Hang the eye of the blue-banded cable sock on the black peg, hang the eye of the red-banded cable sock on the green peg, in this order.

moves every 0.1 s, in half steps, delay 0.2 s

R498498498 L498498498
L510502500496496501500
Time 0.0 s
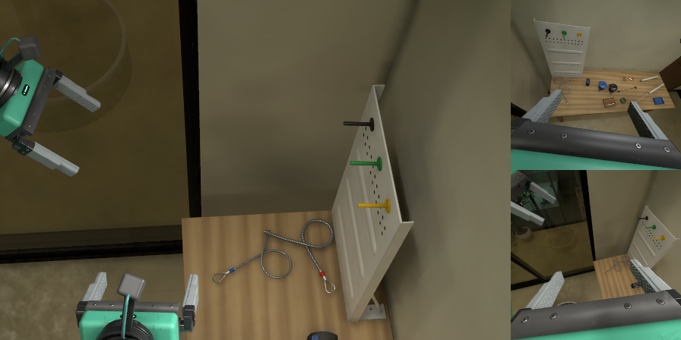C560 R478732339507559580600491497110e508767240 L450738395574565485486493401110e380749477

L528508503489488504500
L543516509482482509500
R498500498 L551524510478478510500
L551530512476474508500
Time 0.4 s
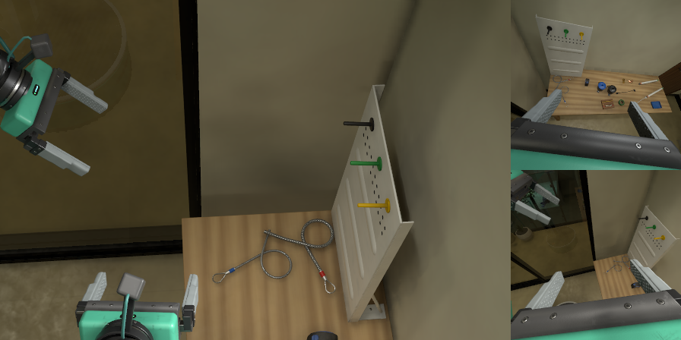C560 R478732338507559580600491497110e508767240 L454739395573566485492487401110e382750477

L544536513476472508500
L537540511476472508500
L532542512476472506500
L528546514476472506500
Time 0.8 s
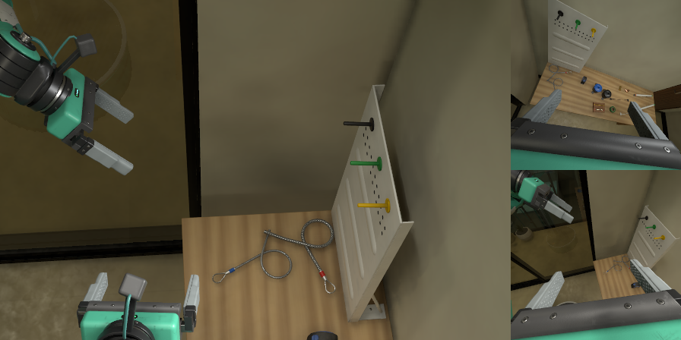C560 R478732338507559580600491497110e508767240 L466747399571569487513469406110e387755476

L524550515478472506500
L519552516479470504500
L515552515477470504500
L511552514477470504500
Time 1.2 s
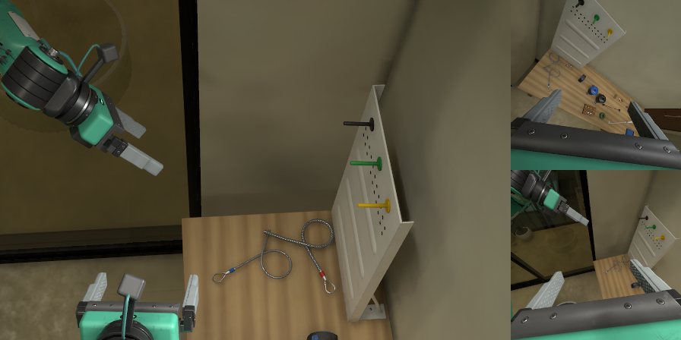C560 R478732338507559580600491497110e508767240 L472758402571570490534454418110e387762475

L509554514479470502500
L508554512479470502500
L506554511477470502500
L502556513478470500500
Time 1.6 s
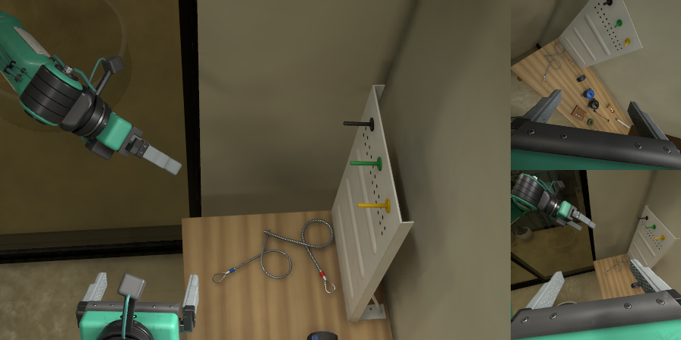C560 R478732338507559580600491497110e508767240 L476770406571570494552442438110e384769475

L500556512480470500500
L498556510480470500500
L496556509480470500500
L494558509478470500500
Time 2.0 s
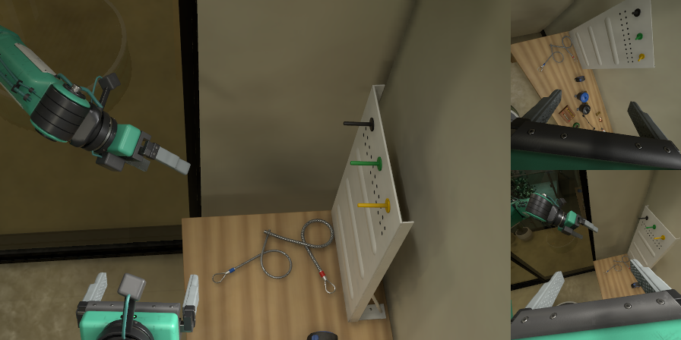C560 R478732338507559580600491497110e508767240 L477783409572570498564433462110e380777474

L493558507478470500500
L491558504480470500500
L491558504480470500500
L489558504478470500500
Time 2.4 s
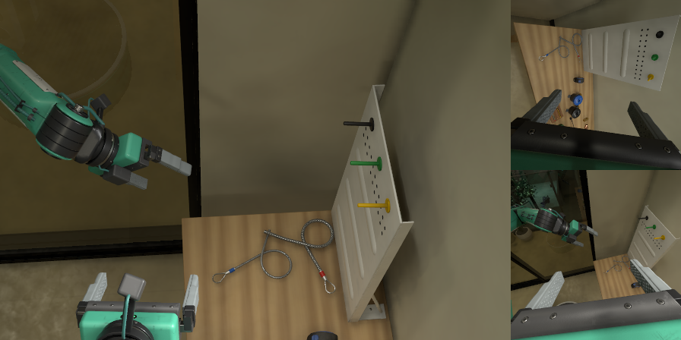C560 R478732338507559580600491497110e508767240 L476796411571570503570429490110e375785473

L485558503478470500460
L483558503480470500460
L482558500480470500460
L480560500480468500460
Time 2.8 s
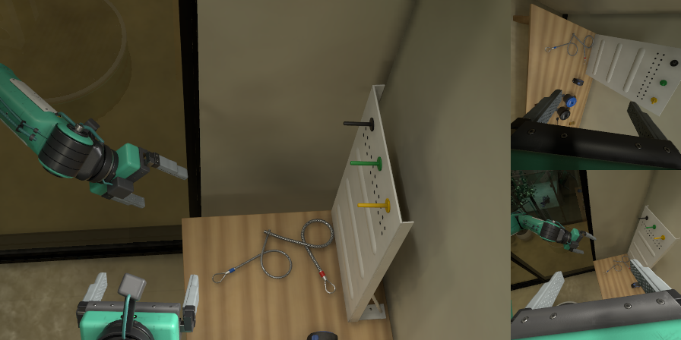C560 R478732338507559580600491497110e508767240 L474810412570571507569430519097e370792470

L478560500480468500472
L476558497480470498500
L474558497480470498500
L472558497480468500500
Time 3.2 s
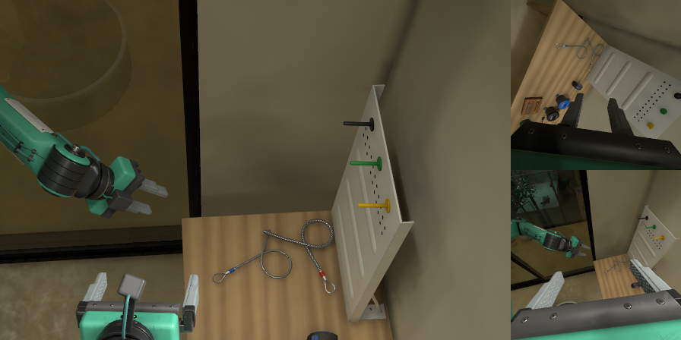C560 R478732338507559580600491497110e508767240 L470823412568572512560435546040e364801467

L468556496480468500500
L466556495482468498500
L464556495482468498500
L461554492480468498500
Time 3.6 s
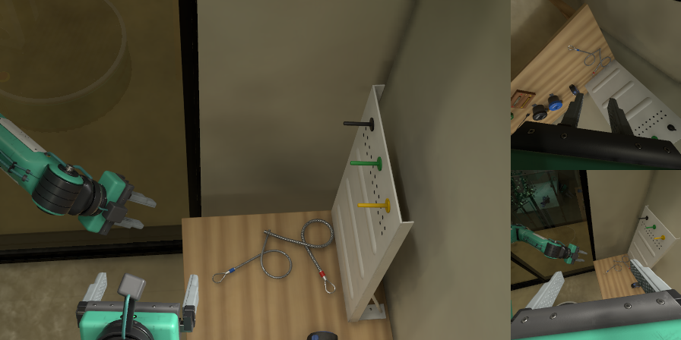C560 R478732338507559580600491497110e508767240 L463836412565574517546444569040e358808462

L459554492480468498500
L457552491482468498500
L455550491482470497500
L453550491480470496500e458514477
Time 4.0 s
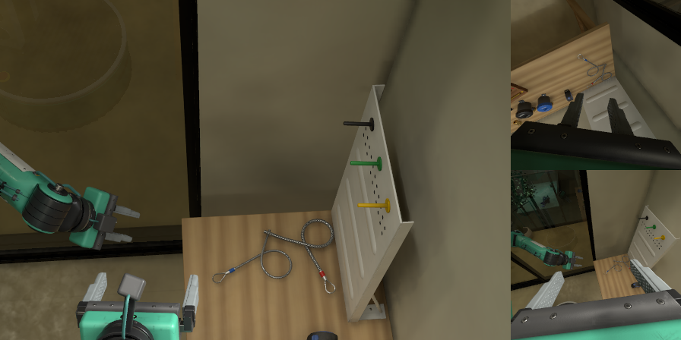C560 R478732338507559580600491497110e508767240 L455849410561576521526456586040e349815456

L451550490480468498500e460514476
L451548490482468498500e459516471
L451548488482468497500e455514469
L449548488482468497500
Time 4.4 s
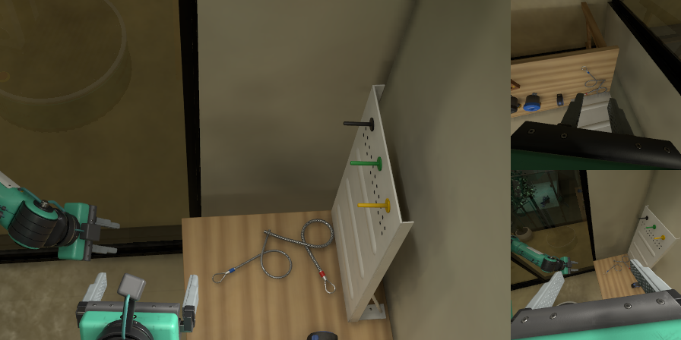C560 R478732338507559580600491497110e508767240 L445860409557578524503469595040e339819450

L447548488482468497500
L447548488480468496500
L447550488482468497500
L449550488484468497500
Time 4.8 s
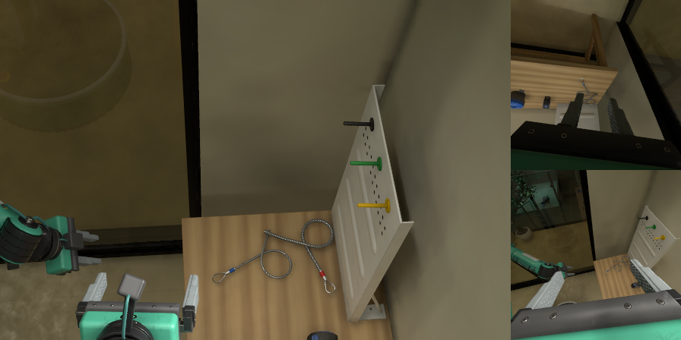C560 R478732338507559580600491497110e508767240 L434871406553580526478483596040e328821443

L452550486484468499500
L460544488486474499500
L467536489490480498500
L479522494494486499500e488504487
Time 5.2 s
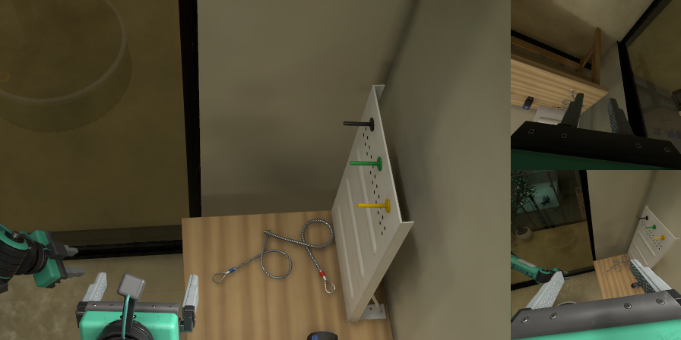C560 R478732338507559580600491497110e508767240 L424883404548583528455496589040e318823435

L491508496
hold
hold
hold
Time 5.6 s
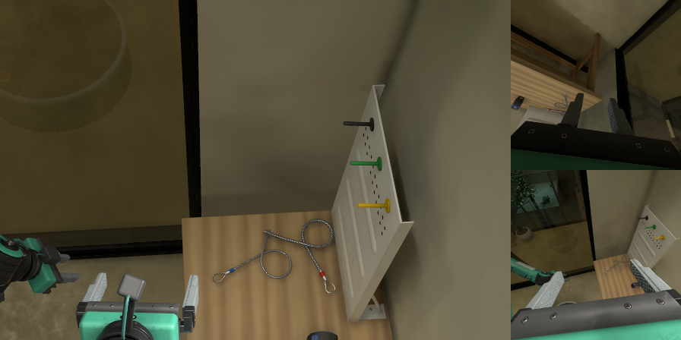C560 R478732338507559580600491497110e508767240 L420887403546584529448500585040e314824431

L498498500
hold
L498498500
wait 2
B501500500
B506499500
L498498500 B514497500
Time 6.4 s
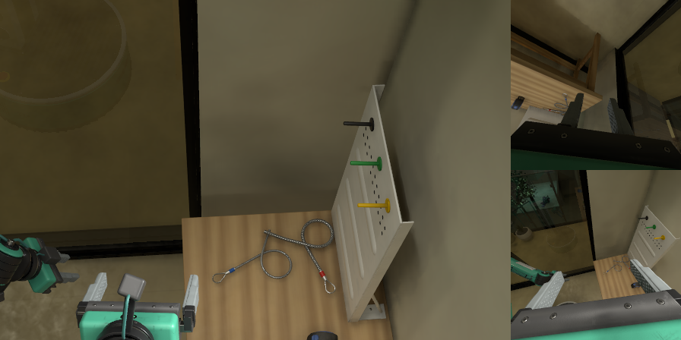C560 R478732338507559580600491497110e508767240 L420887403546584529448500585040e314823431

B524494500
B533492500
L506500499 B541491500
B547490500
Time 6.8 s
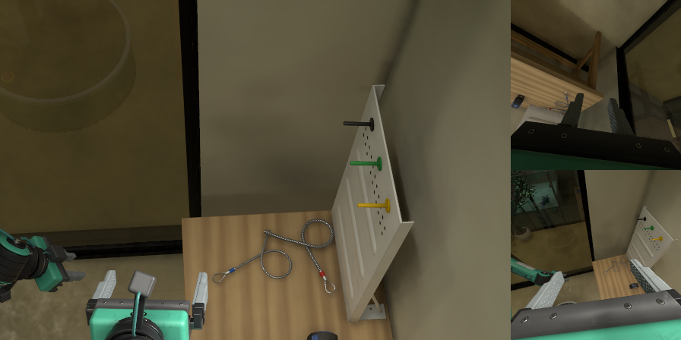C560 R482732340508559580600491497110e514767242 L425887404547584529448500585040e320823432

B552488500
R496498499 B556487500
B558487499
B558487499
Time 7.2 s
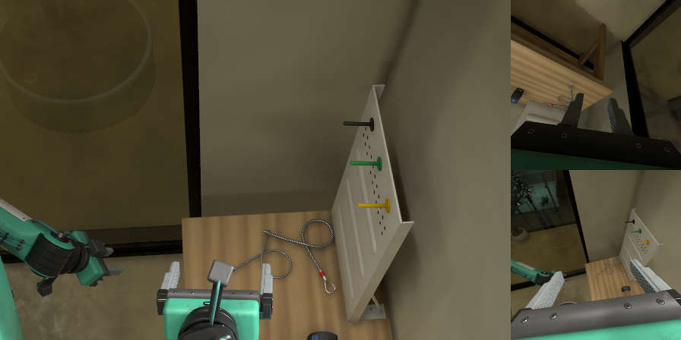C560 R504732344507559580600491497110e534767246 L447887408546584529448500585040e341823436

B556488500
B554488500
B550489500
B543491500
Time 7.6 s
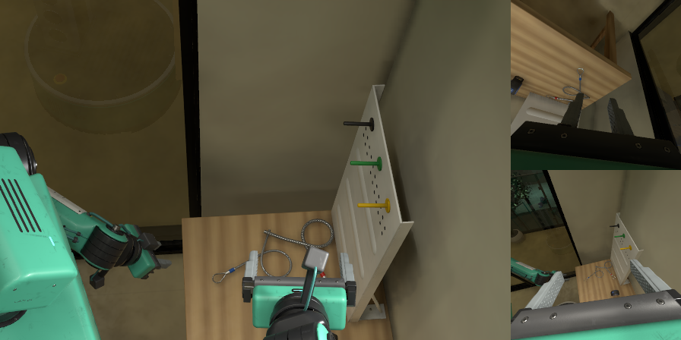C560 R531732348507559580600491497110e560767250 L473887413546584529448500585040e367823441

B535492500
B528494500
B519496500
B509498500
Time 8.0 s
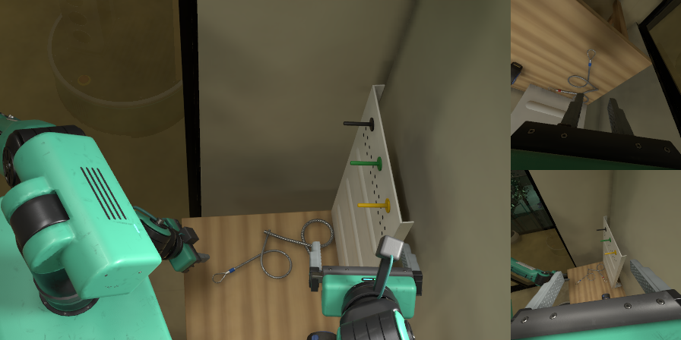C560 R550733352507559580600491497110e580767254 L493887416546584528448500585040e386823445

hold
hold
hold
hold
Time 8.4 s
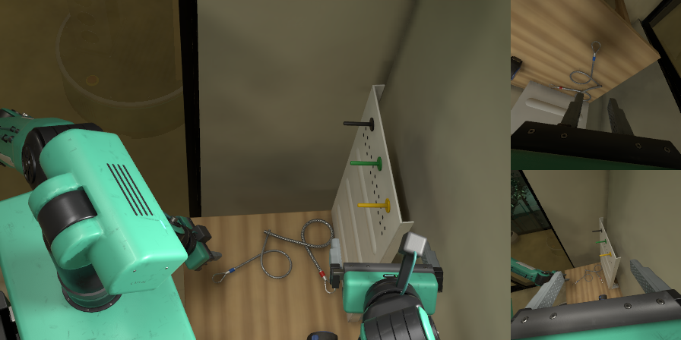C560 R555732353507559580600491497110e585767255 L498887417546584529448500585040e391823446

hold
hold
hold
hold
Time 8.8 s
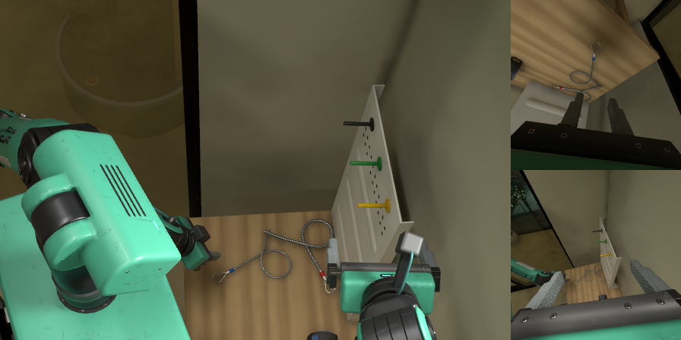C560 R555732353508559580600491497110e585767255 L497887417546584529448500585040e392823446

L509516504503500495500
L523536507506502489500
L526554505
L518566502500500498500
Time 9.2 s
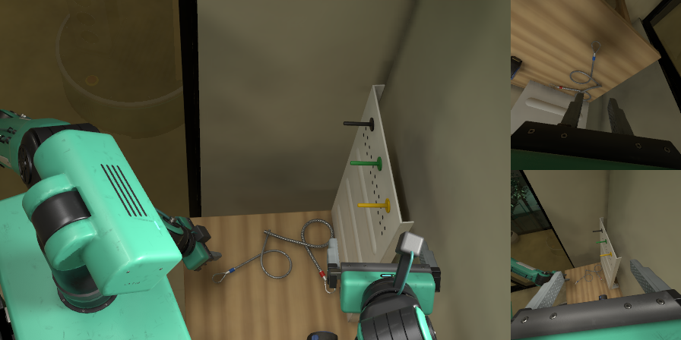C560 R555732353508559580600491497110e585767255 L498888418548583529448500585040e392824445

L507570497498500502500
L495566495495500505500e516516489
L491554496496500507500e515512495
L492540498497498505500e511510494
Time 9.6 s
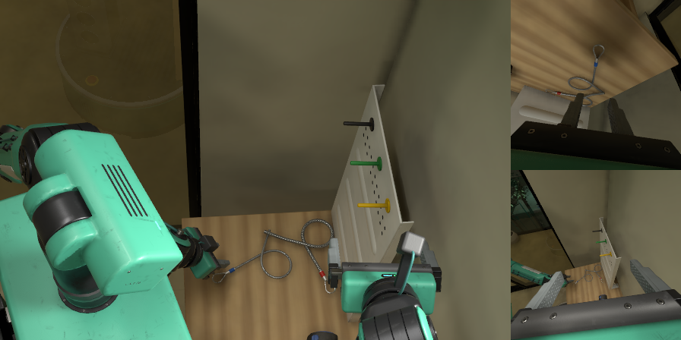C560 R555732353508559580600491497110e585767255 L503903419550581530448500586040e395829440

L495522497
hold
hold
hold
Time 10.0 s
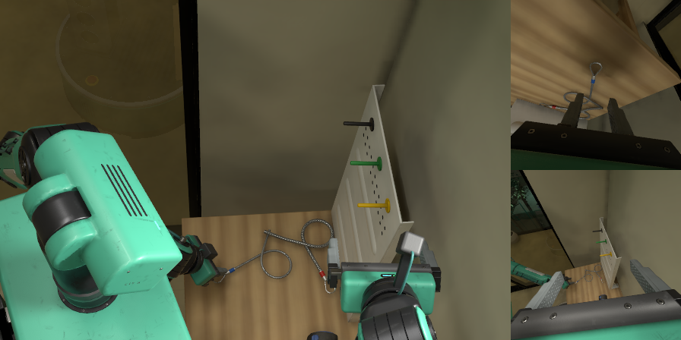C560 R555732353508559580600491497110e585767255 L502912418547584528448500585040e397832438

L509508506500500500485
L520520510
L529528510
L531534510500498500500
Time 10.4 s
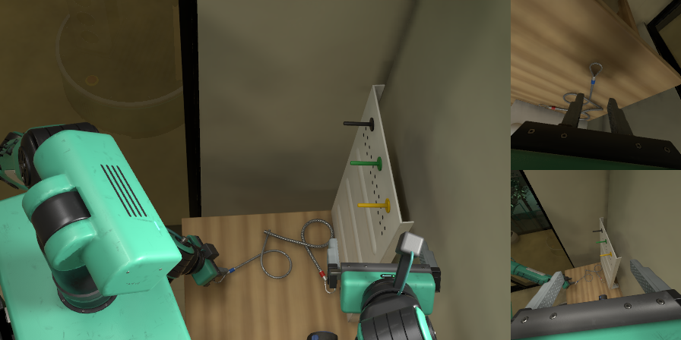C560 R555732353508559580600491497110e585767255 L503914419546584528448500585028e398832438

L526538511
L521538508
L513534505
L508530502
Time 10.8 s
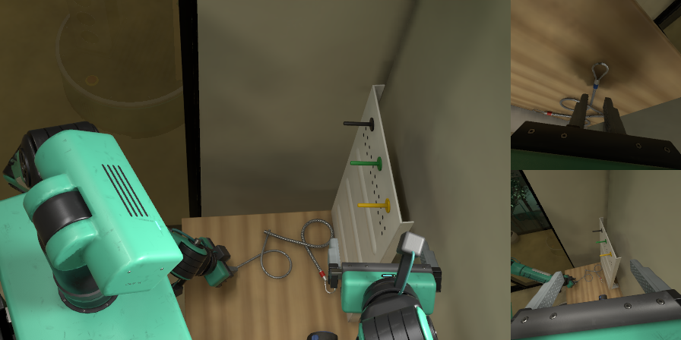C560 R555732353508559580600491497110e585767255 L510922421546584529447500585025e404836436

L502522500e515506497
L500514500
L498508502
hold
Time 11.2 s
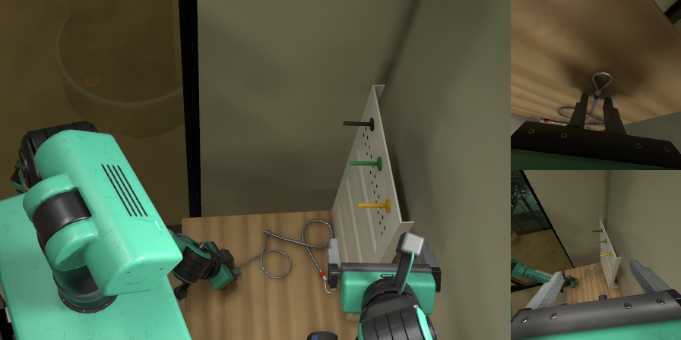C560 R555732353508559580600491497110e585767255 L511928422546584529447500585025e408839434

hold
L498498500500500500475
hold
hold
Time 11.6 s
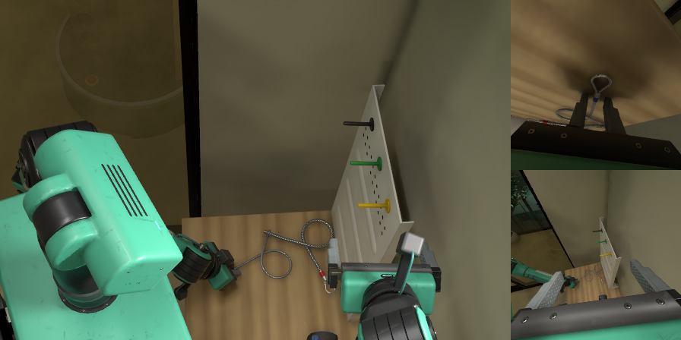C560 R555732353508559580600491497110e585767255 L511929422546584529447500585024e408839433

hold
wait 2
L502486498496494497500
L507472497489488494500
L509460498484484491500
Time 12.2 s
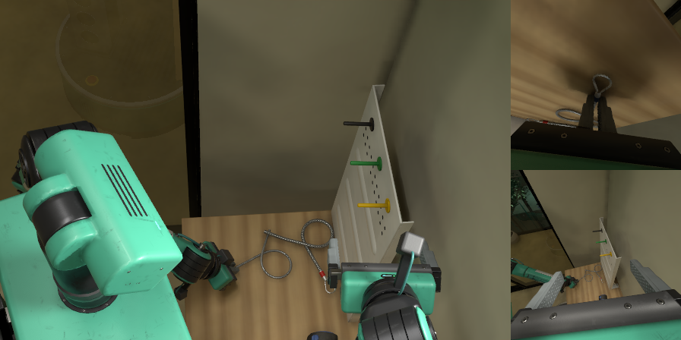C560 R555732353508559580600491497110e585767255 L511928422546584529446501584007e408839434

L508452500482480488500
L511444498480478488500
L513440498478476486500e484490507
L513438498476476485500e484490507
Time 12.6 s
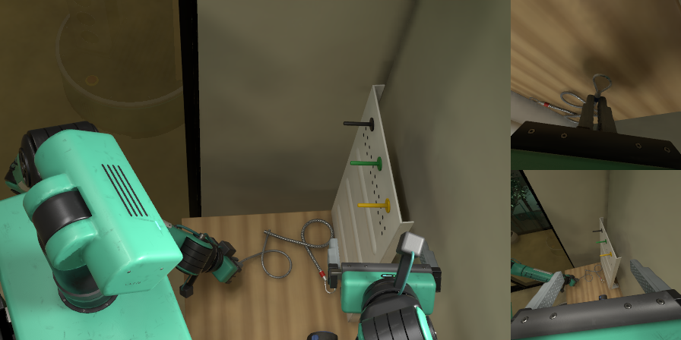C560 R555732353507559580600491497110e585767255 L513919422549584524436515575007e405837434

L513438498476476487500e484494501
L515436499476476487500e488496500
L515436499476476487500
L516434501476476487500
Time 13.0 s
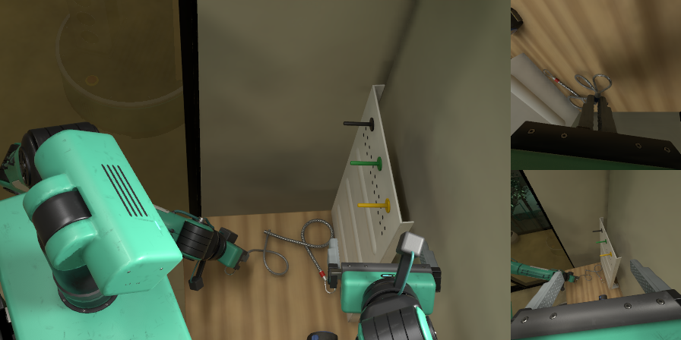C560 R555732353507559580600491497110e585767255 L517905421553583518426535558007e401835434

L518434502476476487500
L516436501474478489500
L516436501474478489500e498498498
L520434504476476487500e501502494
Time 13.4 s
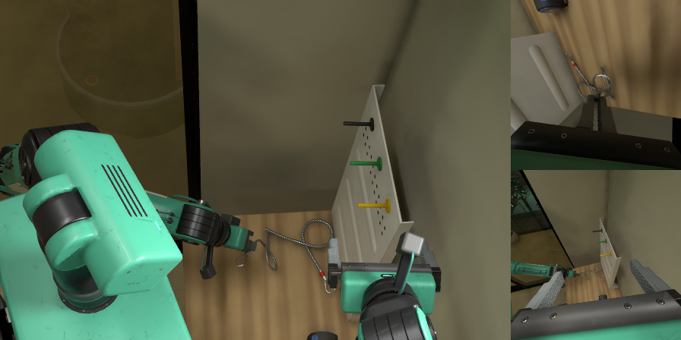C560 R555732353508559580600491497110e585767255 L520891422558581513421551535007e398835433

L520434504476476487500
L519434506474478489500
L521436508474478489500
L521438508474476489500
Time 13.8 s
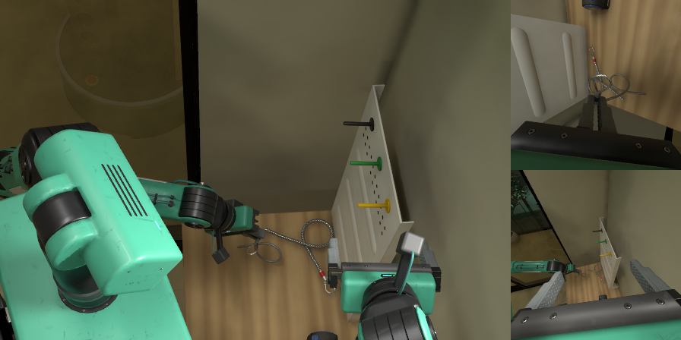C560 R555732353508559580600491497110e585767255 L525877422563577508422562510007e397835432

L520438510476476489500
L522438513476478489500e520514490
L524440515474478489500e524514492
L523440517474478489500e527516489
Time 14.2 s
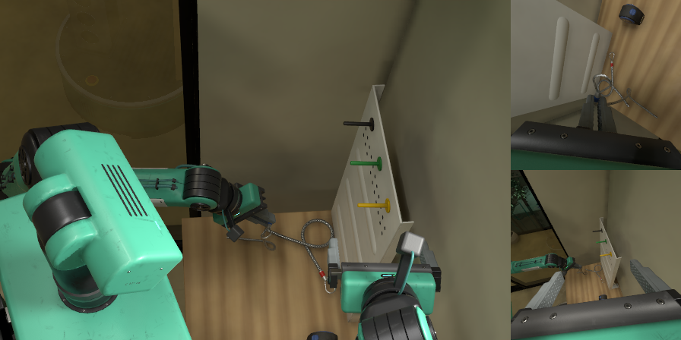C560 R555732353508559580600491497110e585767255 L529863425568573504429568483007e399838428

L523440519474478489500e529516485
L522442521474478489500e533518486
L524444523474478489500e537518487
L526444525474478489500e543518488
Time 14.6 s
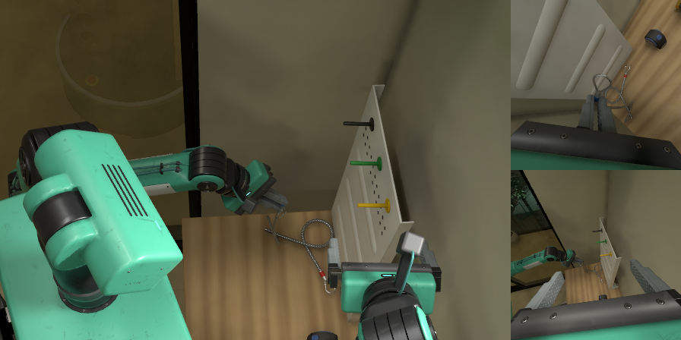C560 R555732353508559580600491497110e585767255 L535850429574568502439567457007e405841426

L525442527474478489500e547516489
L523444527471478490500e549516489
L523444529472478488500
L522444531474480489500
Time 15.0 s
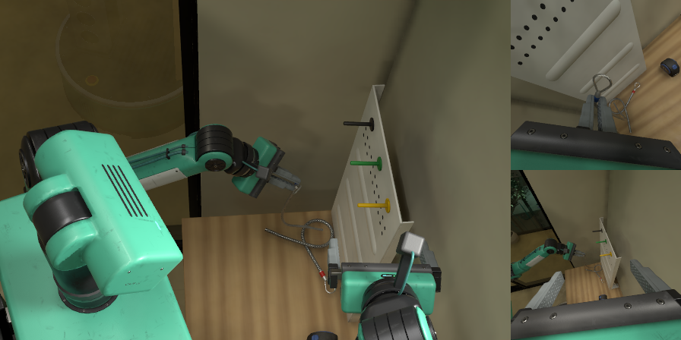C560 R555732353508559580600491497110e585767255 L541837435579562501454560435007e413845423

L521444529474480489500
L520442531472480488500
L518442532472480486500
L515444529474482487500e549504500
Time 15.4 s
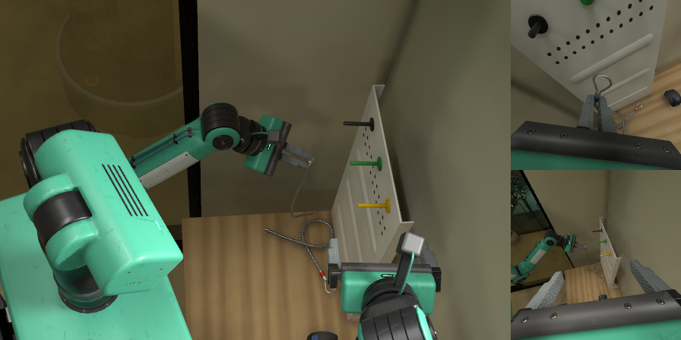C560 R555732353508559580600491497110e585767255 L546825442584555501470547417007e425848421

L511448527476484489500
L506458520480488490500
L503468515485490493500
L500482508493494496500
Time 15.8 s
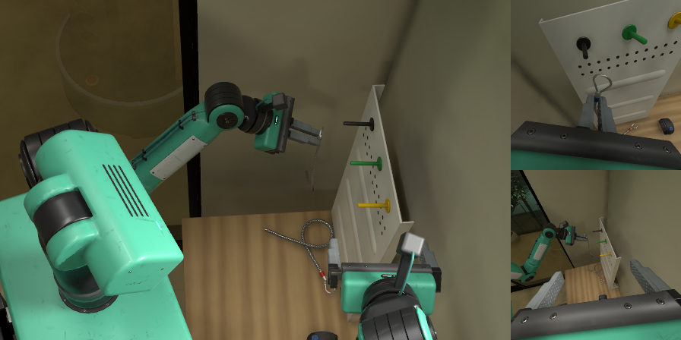C560 R555732353508559580600491497110e585767255 L549813448588547501485531406007e436849420

hold
hold
hold
hold
